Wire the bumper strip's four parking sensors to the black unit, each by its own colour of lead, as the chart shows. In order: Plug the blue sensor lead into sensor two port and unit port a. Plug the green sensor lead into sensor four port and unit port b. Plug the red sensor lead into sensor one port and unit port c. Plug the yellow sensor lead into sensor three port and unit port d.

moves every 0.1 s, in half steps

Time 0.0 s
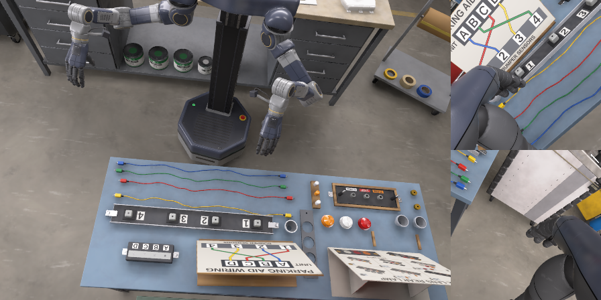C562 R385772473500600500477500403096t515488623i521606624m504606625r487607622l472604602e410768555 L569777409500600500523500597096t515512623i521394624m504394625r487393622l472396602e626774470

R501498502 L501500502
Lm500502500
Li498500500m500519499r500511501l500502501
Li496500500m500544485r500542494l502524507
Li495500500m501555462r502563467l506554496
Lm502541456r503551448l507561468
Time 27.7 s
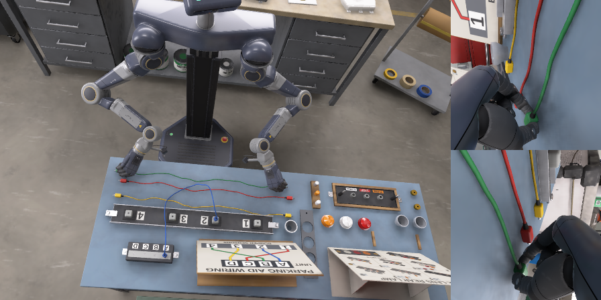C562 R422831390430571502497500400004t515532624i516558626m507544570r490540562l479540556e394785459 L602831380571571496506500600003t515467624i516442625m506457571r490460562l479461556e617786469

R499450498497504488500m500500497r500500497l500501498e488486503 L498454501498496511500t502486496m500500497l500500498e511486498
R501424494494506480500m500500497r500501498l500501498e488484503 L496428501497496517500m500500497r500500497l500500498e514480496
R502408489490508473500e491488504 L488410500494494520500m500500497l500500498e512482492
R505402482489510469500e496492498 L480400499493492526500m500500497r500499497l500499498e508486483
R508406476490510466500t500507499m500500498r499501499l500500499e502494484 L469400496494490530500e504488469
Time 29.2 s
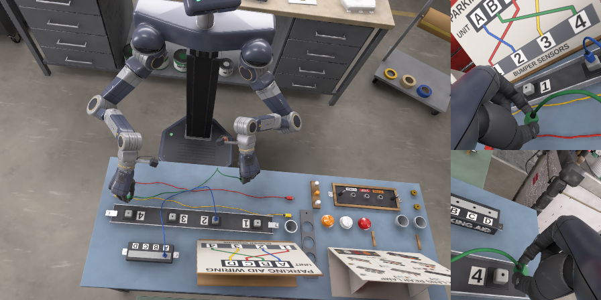C562 R443797347510598485463489408003t515533624i516558625m507545564r490543557l478542552e404783438 L549797373501599488476512596003t515466624i516442625m507455562r490457556l478458551e603789439

R540500414487510465500t501514495i502486495 L400498489493492529500e445518460
R538502415487510465500i502487495 L400498489491492530500e445518467
R537506418487512465500t502514496 L400500489492492532500e445516471
R537512421485512467500 L401500488492492532500e445514474
R536528427485510467500 L401500488494492530500e444514477
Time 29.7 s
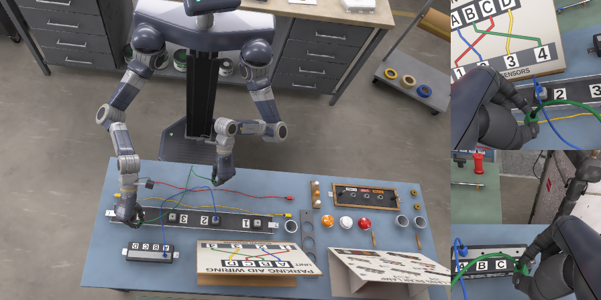C562 R455799323539588472452494413003t515533624i516558625m507545563r490543556l478542551e415782429 L520797369474595481466510593003t515466624i516442625m507455562r490457556l478458551e588793429

R531546434488510467500 L400502489491492530500e442512481
R524562446489510469500 L400500489491490530500e443510482
R519570456488510470500 L401502491492490532500e442510485
R514562470489508476500 L402508490492492532500e446510490
R508546483493506486500 L404514489491492530500e447512496
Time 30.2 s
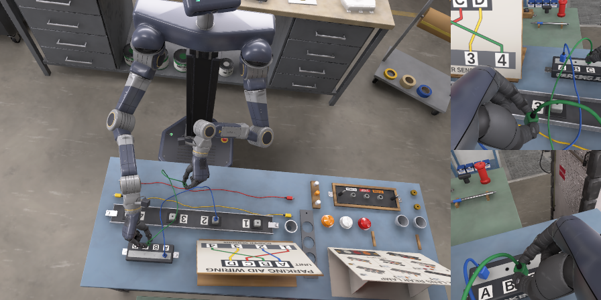C562 R461814310558572462444500417003t515533624i516558625m507545563r490543556l478542551e424787427 L492798365451582472456505590003t515466624i516442625m507455562r490457556l478458551e572796425

R503524493496504493500 L412526490493492529500e452512503
Rt502511496i502489496 L422536494495494525500
R502500503t501507498i501493498 L443534497495494518500
Rt501506499i501495499 L465526497496496512500
Rm500499501r500500501l501499501 L484514498497498507500
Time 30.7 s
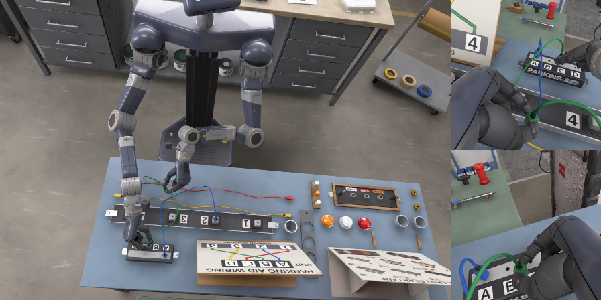C562 R461816309558571460443500418004t515533624i516559626m507545563r490543556l478542551e425789427 L475806363439571466451500587003t515466624i516442625m507455562r490457556l478458551e562799426

Ri501494498
Rt501506498m500499502
hold
hold
hold
R501496502
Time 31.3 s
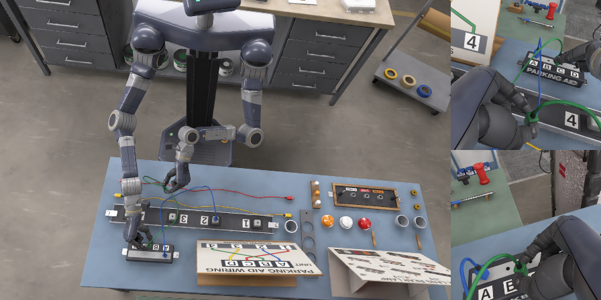C562 R461816309558571460443500418003t515533624i516558626m507544565r490543557l478541552e425789427 L475806363439571465451500587003t515466624i516442625m507455562r490457556l478458551e562799427

R504496502
hold
hold
hold
R506500494499500498500
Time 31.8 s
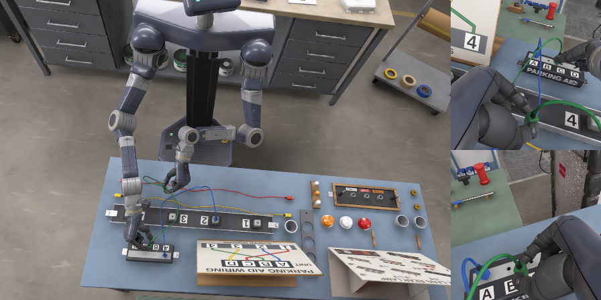C562 R462816309558571460443500418003t515533624i516558626m507544565r490543557l478541552e426789427 L475806363439571465451500587003t515466624i516442625m507455562r490457556l478458551e562799427

R513500484
R518500476498500497500
R519502474498500497500
R515504479
R512504485499500498500
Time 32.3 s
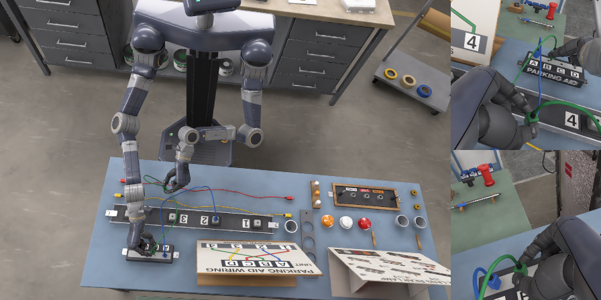C562 R465817303560569459443501418003t515533624i516558626m507544565r490543557l478541552e430785422 L475806363439571465451500587003t515466624i516442625m507455562r490457556l478458551e562799427

R507506493
R503506498
R502508503
R502510503 Lt503485495i502512496
R501508504
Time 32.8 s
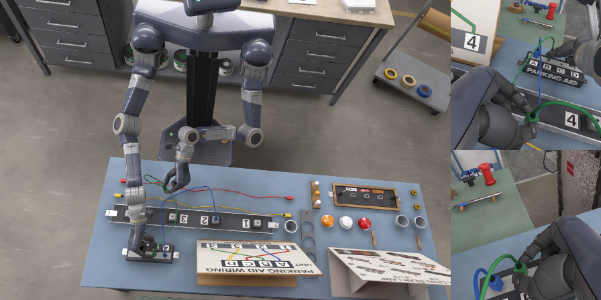C562 R466819301561568459443501418003t516533624i516558626m507544565r490543557l478541552e432784421 L475806363439571465451500587003t515466624i516442625m507455562r490457556l478458551e562799427

Rr500500501l500500501
Rt500508498i501492498m500501499r500499500
R501504502500500500500t500510497i501490497r500500499l500501499
Rt501511497i502489497m500501498
Rt501512496i502488496
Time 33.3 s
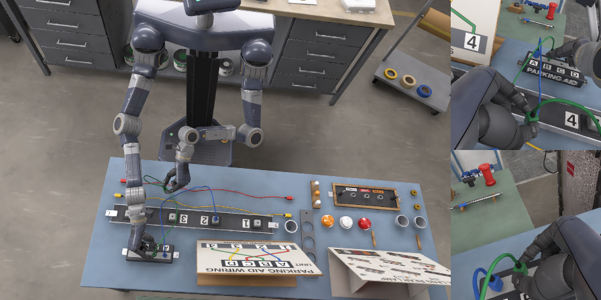C562 R466819301561568459443500418003t516533624i516558626m507545564r490542557l478542551e432784421 L475806363439571465451500587003t516466624i516441625m507455562r490457556l478458551e562799427

R501504504t501517494i503483493
R501508504t502526489i505474488
R502512506t503530487i506471485
R502516506t502530486i506470485
R500518507r500501499
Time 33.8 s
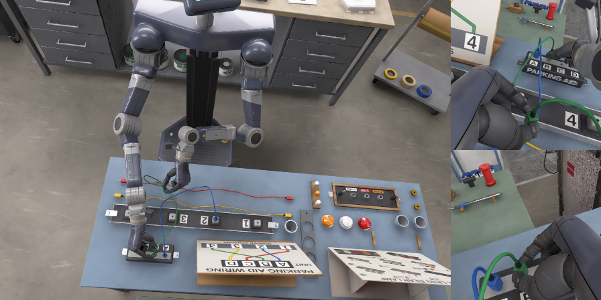C562 R466820301561568458443500418002t517534624i516557625m507545563r490543557l478542551e432785421 L475806363439571465451500587003t516466624i516441625m507455562r490457556l478458551e562799427

R501522509
R501524509
R500528507
R502530506 Lt501487496
R503528508
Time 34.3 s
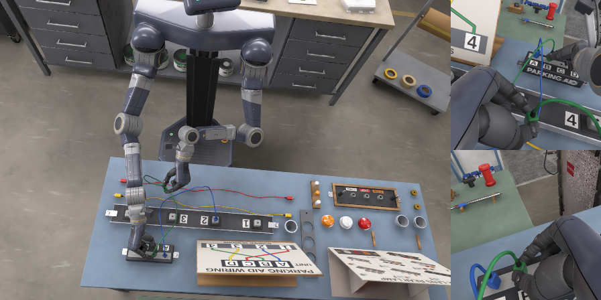C562 R466822302561567458443500418002t517535623i516558626m507545563r490543556l478542551e433785422 L475806363439571465451500587003t516466624i516441625m507455562r490457556l478458551e562799427

hold
hold
R502512506
R502504503
R501498502
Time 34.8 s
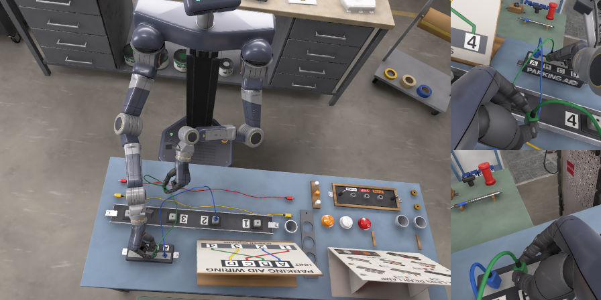C562 R466822301561568458443500418002t517535623i516558626m507545563r490543556l478542551e433785422 L475806363439571465451500587003t515466624i516441625m507455562r490457556l478458551e562799427

R501494502t501529487i506469483
R501494502
Rt501522492i505475489m500500499
Rt500514495i503484494l500500499
Rt500513496i502486495
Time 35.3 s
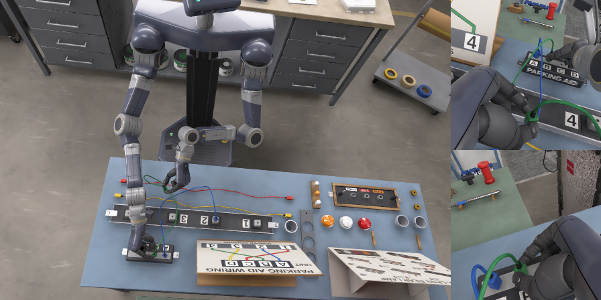C562 R466821301561568459443501418003t515534624i516557625m507545563r490543556l478542551e433785421 L475806363439571465451500587003t515466624i516441625m507455562r490457556l478458551e562799427

hold
hold
R501496504
hold
Rt502516495i503484494l501500501
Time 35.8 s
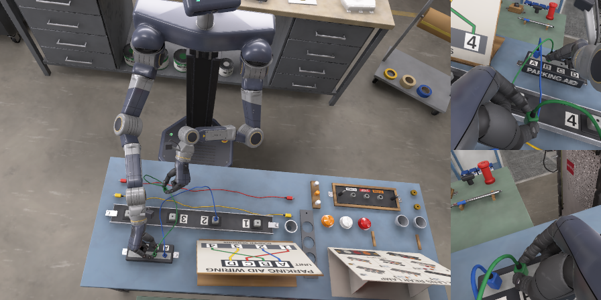C562 R466821301561568459443501418003t515533624i516558626m507545562r490543556l478542550e433785421 L475806363439571465451500587003t515466624i516441625m507455562r490457556l478458551e562799427

Rt502519493i504481492
Rt502522491i504478490
Rt503525490i504475489
Rt503528488i502473486
Rt503519493i502480492
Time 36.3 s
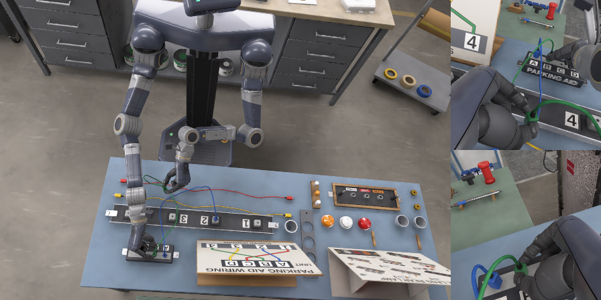C562 R467821301561568459443501418002t514534624i516557626m507545562r490543556l478542551e433785421 L475806363439571465451500587003t515466624i516441625m507455562r490457556l478458551e562799427

R499500503t502504499i502494498
R499502503t501499500i503501500
Rt501498500i503502500
R497496507t500497500i501503500
R487480513501500502500t500495500i500507500m500500501r500499501
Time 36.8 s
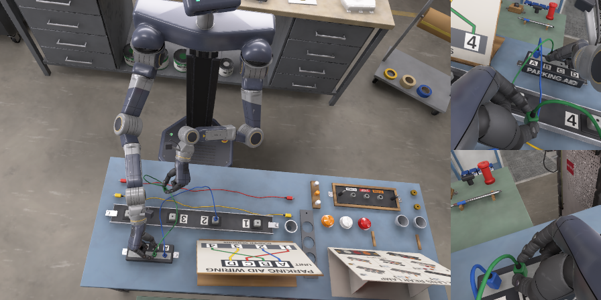C562 R466821302561568459443501418007t515531624i519560626m507545562r490543556l478542551e432785422 L475806363439571465451500587003t515466624i516441625m507455562r490457556l478458551e562799427

R475460524501498504500t500495500i498507500m500499505r500498503l500498504
R466436532503496508500t500498501i497505500m499498508r500496505l500499503e455494515
R460422541504492514500m499499508r500498506l500498505e447486513
R457418552506490517500m499500506
R456432564509488521500m500500502r500500502l500500503
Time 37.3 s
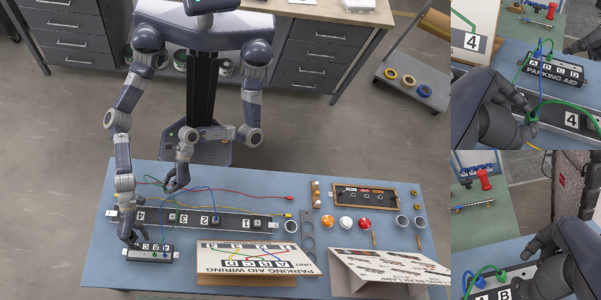C562 R456805311555575463447498415013t514527625i516567626m506543571r490540562l478539556e420785427 L475806363439571465451500587003t515466624i516441625m507455562r490457556l478458551e562799427

R453456578508486523500m500500502r500500502l500500502
R449480590508486523500m500500502r500500502
R450494595509488521500r500500502l501500501e452514555
R450496595509488521500r500500502l501500501e455512558 L496496501
R450498595509488521500m500500501e460514560 L480490491
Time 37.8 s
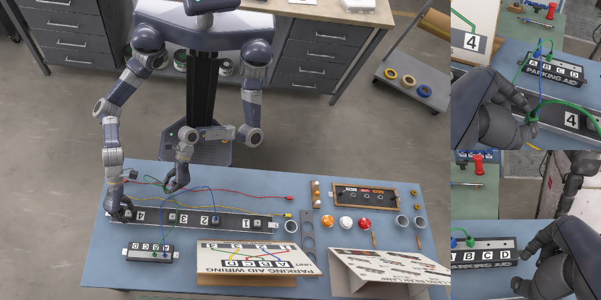C562 R442799334542587474457494410013t515527625i516567626m506543574r490540565l479540558e407788441 L474806363439571465451500587003t515466624i516441625m507455562r490457556l478458551e562799427

R450500595509488521500l500499501e466514561 L460482483
R448500596509486521500e469512563 L439476473
R448498596509486521500e475510564 L423480467
R450498595509488521500e478508565 L417498464
R451498594509488521500e479506564 L419522464
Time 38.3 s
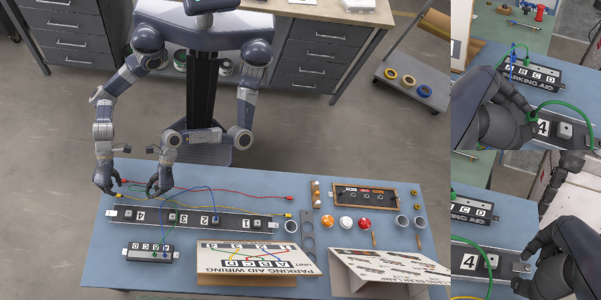C562 R427799360527595483468493406013t515527625i516567626m506543574r490540566l479539559e400792459 L456803355439571465451500587003t515466624i516441625m507455562r490457556l478458551e547789417

R455500592509488518500e484506563 L436548472
R460500581508490516500e488504555 L454560480
R471500562507492514500 L472552487
R481500541504494509500 L486536493
R493498519 L496518498
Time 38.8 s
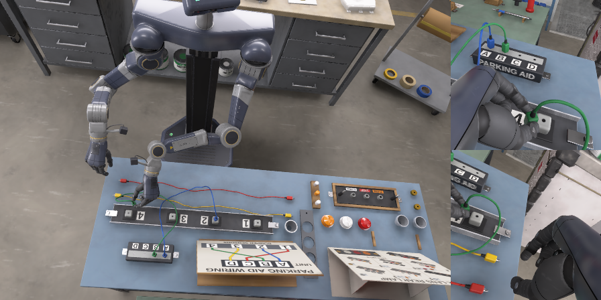C562 R416799379514598490476494403013t515527625i516567626m506543574r490540566l479539559e398794473 L444815349439571465451500587003t515466624i516441625m507455562r490457556l478458551e535786418

hold
R501498502
R501498502501500502500
hold
hold
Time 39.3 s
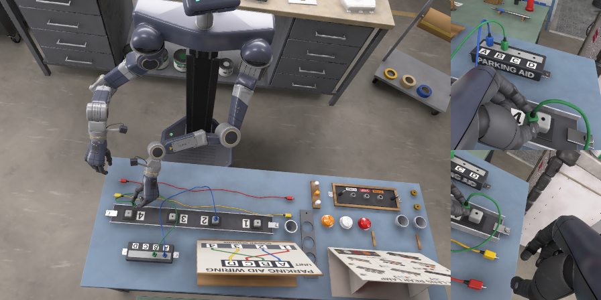C562 R416799380514599491477494403013t515527625i516567626m506543574r490540566l479539559e398793473 L444816349439571465451500587003t515466624i516441625m507455562r490457556l478458551e535786418

hold
R503500501
L504498502
R504500502
hold
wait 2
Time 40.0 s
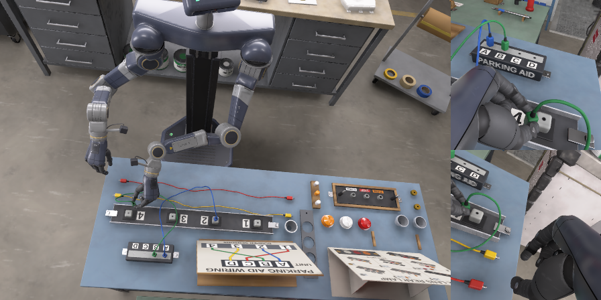C562 R416799380514599491477494403013t515527625i516567626m506543574r490540566l479539559e398794473 L444816349439571465451500587003t515466624i516441625m507455562r490457556l478458551e535786418

L496500493499500503500
L487500484
L481502479498500501500
L479504478497500502500
L484504482
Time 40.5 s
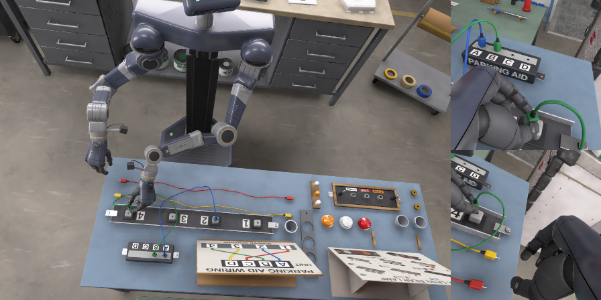C562 R416799380514599491477494403013t515527625i516567626m506543574r490540566l479539559e398794473 L440817344438570464451500587003t515466624i516441625m507455562r490457556l478458551e530783418

L490504488
L496504493
L501506497
L501510502
L502512503
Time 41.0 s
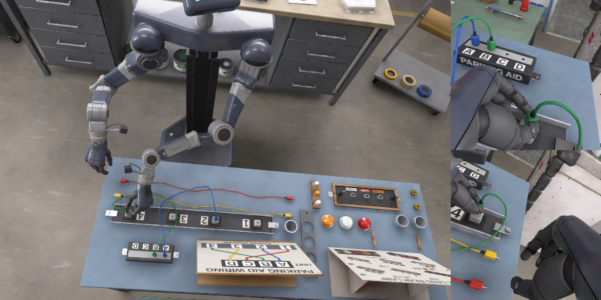C562 R416799380514599491477494403013t515527625i516567626m506543574r490540566l479539559e398794473 L438819342437569464451500587003t515466624i516441625m507455562r490457556l478458551e527782418

hold
hold
hold
L504508502
L505512504t502478491i504520492m500500501r500500501l500500501
